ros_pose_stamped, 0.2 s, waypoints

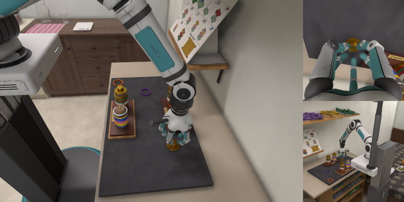R 624 -169 895, 0 -1 -100, 62 78 0, 36, tips 0 -26 146, 24 -8 146, 15 21 147, -15 21 147, -25 -8 147. Base. Camera 473 -573 1464, 10 73 -67, 99 -11 3
pose: {position: {x: 0.6243, y: -0.1688, z: 0.8947}, orientation: {x: 0.331, y: 0.944, z: -0.002, w: 0.001}}
gripper: {position: 0.0357}
thumb: {thumb_x: 0.0000, thumb_y: -0.0261, thumb_z: 0.1463}
index: {index_x: 0.0243, index_y: -0.0079, index_z: 0.1463}
middle: {middle_x: 0.0155, middle_y: 0.0206, middle_z: 0.1467}
ring: {ring_x: -0.0148, ring_y: 0.0210, ring_z: 0.1468}
little: {little_x: -0.0245, little_y: -0.0077, little_z: 0.1466}
base: {forward: 0.0000, left: 0.0000, turn_left: 0.000}

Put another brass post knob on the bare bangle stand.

pose: {position: {x: 0.6264, y: -0.1702, z: 0.8947}, orientation: {x: 0.329, y: 0.944, z: -0.003, w: 0.001}}
gripper: {position: 0.0354}
index: {index_x: 0.0243, index_y: -0.0083, index_z: 0.1465}
middle: {middle_x: 0.0152, middle_y: 0.0203, middle_z: 0.1464}
ring: {ring_x: -0.0142, ring_y: 0.0210, ring_z: 0.1465}
little: {little_x: -0.0250, little_y: -0.0073, little_z: 0.1468}
base: {forward: 0.0000, left: 0.0001, turn_left: 0.000}
